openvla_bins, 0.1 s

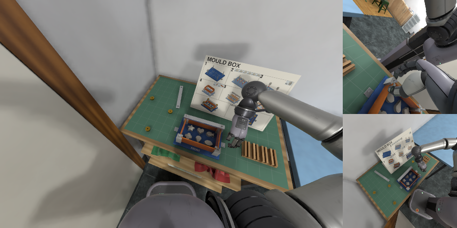R 251 104 470, 0 58 81, -37 75 -54, 36, tips 12 15 105, 20 64 106, 5 64 105, -9 34 56. Base. Head 0 54. Camera 1351, 0 -58 -81

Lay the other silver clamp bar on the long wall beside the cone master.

128 128 128 128 128 128 116 128 128 128 128 128 128 128 128 128 128 128 128 125 127 136 128 128
